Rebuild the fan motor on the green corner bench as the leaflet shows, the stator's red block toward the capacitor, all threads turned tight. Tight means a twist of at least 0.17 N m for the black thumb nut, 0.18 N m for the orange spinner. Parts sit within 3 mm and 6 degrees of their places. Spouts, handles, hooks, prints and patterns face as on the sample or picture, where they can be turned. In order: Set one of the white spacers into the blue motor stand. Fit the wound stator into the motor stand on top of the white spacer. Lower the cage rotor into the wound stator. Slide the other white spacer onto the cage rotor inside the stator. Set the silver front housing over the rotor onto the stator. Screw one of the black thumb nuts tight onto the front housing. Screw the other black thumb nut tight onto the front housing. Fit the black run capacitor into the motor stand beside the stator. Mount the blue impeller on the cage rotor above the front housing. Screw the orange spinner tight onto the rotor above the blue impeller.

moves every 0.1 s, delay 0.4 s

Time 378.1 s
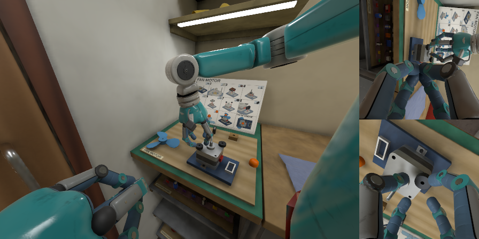C524 R514553331528596505440513579039t500473623i525500623m500525623r474500623e569489344 L482539277522547586446433551003t500508622i507500622m500492623r493500622e430550184 E456524

hold
R500499499e502507499
Re503518496
Re504526494
Re503529492
Re503527492
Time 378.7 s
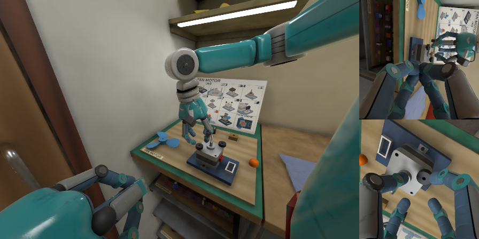C524 R514551331528596505440514579041t500473623i527500623m500527623r473500623e570487345 L482539277522547586446433551003t500508622i507500622m500492623r493500622e430550184 E456524

Re501527491
Re500524491
hold
hold
hold
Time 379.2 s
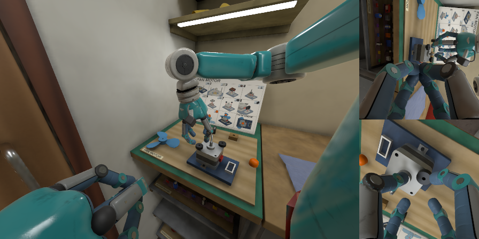C524 R514551331528596504440514579041t500473623i527500623m500527623r473500623e571499341 L482539277522547586446433551003t500508622i507500622m500492623r493500622e430550184 E456524

hold
R504492506501501502500e508489503
R508485513501502505500e518476505
R514480523502504508500e529460505
R519480532502505510500e538460499
R523487538502505511500e541467492
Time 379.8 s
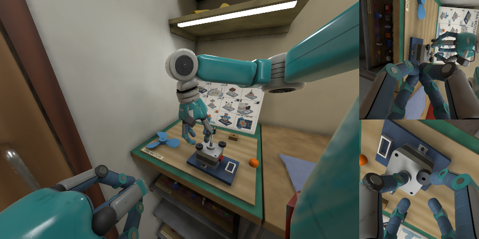C524 R514551331528596504440514579041t500473623i527500623m500527623r473500623e571506339 L482539277522547586446433551003t500508622i507500622m500492623r493500622e430550184 E456524

R524496541502504511500
R524505542502505511500
R524512541502505511500e529492485
R523518540502505511500
R523522539502505511500
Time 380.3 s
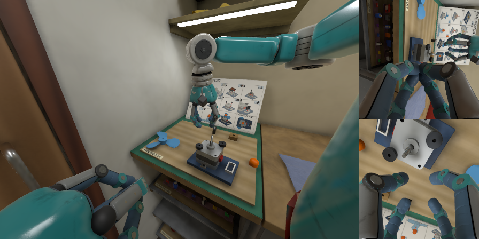C524 R521543345513599506445503583041t500473623i527500623m500527623r473500623e587488339 L482539277522547586446433551003t500508622i507500622m500492623r493500622e430550184 E456524

R522523538502505511500
R521524537501505511500
R520525535501505511500
R519525531501504510500
R514520523500503508500
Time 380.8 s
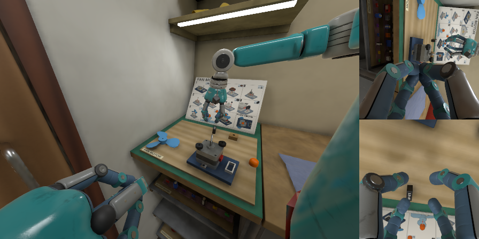C524 R533551367493599509454489588041t500473623i527500623m500527623r473500623e601483332 L482539277522547586446433551003t500508622i507500622m500492623r493500622e430550184 E456524

R509514515500502506500
R504508507
hold
hold
hold
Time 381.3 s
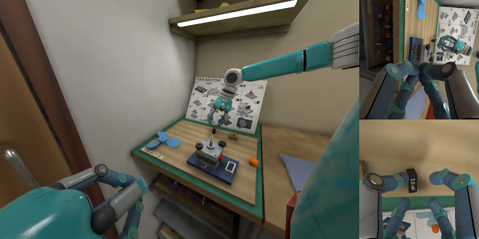C524 R542564385476596511464481591041t500473623i527500623m500527623r473500623e604490329 L482539277522547586446433551003t500508622i507500622m500492623r493500622e430550184 E456524

hold
hold
Re501507497
Re501515495
Re501520493
Re500521493
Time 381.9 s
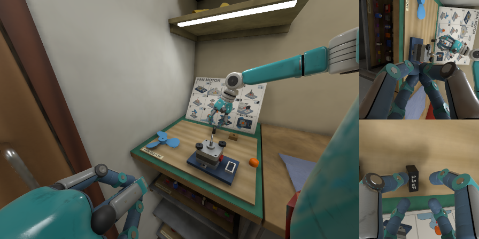C524 R543566387474596511465480592041t500473623i527500623m500527623r473500623e604492329 L482539277522547586446433551003t500508622i507500622m500492623r493500622e430550184 E456524

Re499522493
R500499500500501500500
Re499507497
R500498500
hold
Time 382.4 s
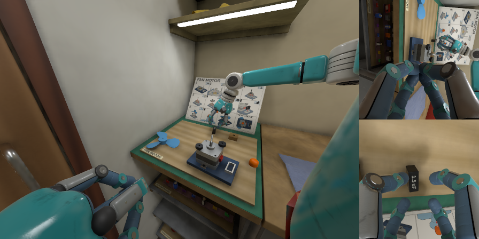C524 R543566387473596511465480592041t500473623i527500623m500527623r473500623e604499327 L482539277522547586446433551003t500508622i507500622m500492623r493500622e430550184 E456524

hold
R501500500
R501505499501500500500
R501512497
R501515498
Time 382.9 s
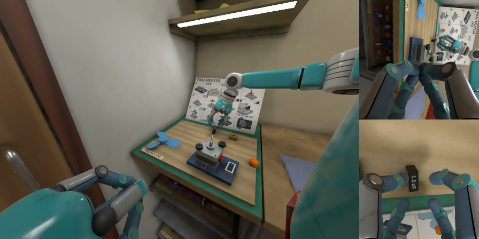C524 R543567387474596511466480592041t500473623i527500623m500527623r473500623e604504325 L482540277522547586446433551003t500508622i507500622m500492623r493500622e430550184 E456524

R501514499
R500507500
hold
hold
R500499499
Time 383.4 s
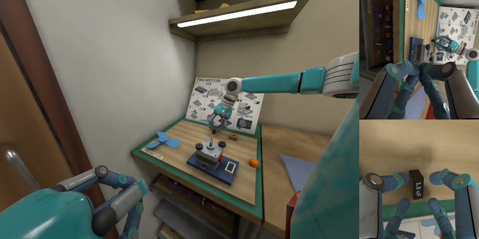C524 R544572386474596512466479592041t500473623i527500623m500527623r473500623e603506324 L482540277522547586446433551003t500508622i507500622m500492623r493500622e430550184 E456524

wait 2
Rt500505500i495500500m500495500r505500500
hold
Rt500505500m500495500r505500500
Rt500505500i495500500m500495500r505500500
Rt500505500i495500500m500495500r505500500
Rt500505500i495500500m500495500r505500500
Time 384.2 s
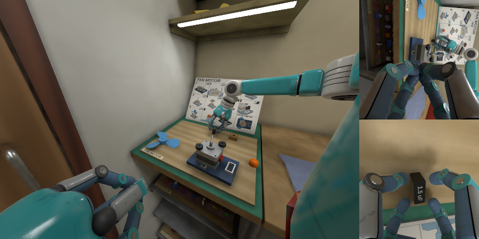C524 R544573386474596512466479592040t500474623i526500623m500526623r474500623e603507324 L482540277522547586446433551003t500508622i507500622m500492623r493500622e430550184 E456524

Rt500505500i495500500m500495500r505500500
Rt500502499i498500499m500498499r502500499
Rt500506497i490500496m500490496r509500496
Rt500511494i483500491m500483491r516500491
Rt500514493i480500489m500480489r520500489
